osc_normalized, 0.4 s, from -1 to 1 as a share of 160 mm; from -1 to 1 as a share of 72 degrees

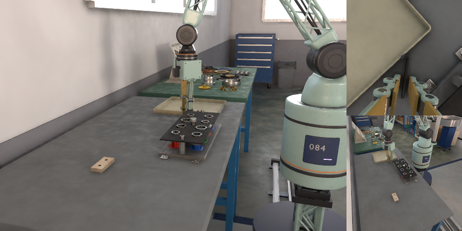R 146 -550 824, 0 0 -100, 79 62 0, 20. Base. Camera 1432 -188 1218, -91 -30 -29, -31 95 -1

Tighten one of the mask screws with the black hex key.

[0.000, 0.000, 0.000, -0.001, 0.001, 0.001, 1.00, 0.000, 0.000, 0.000]
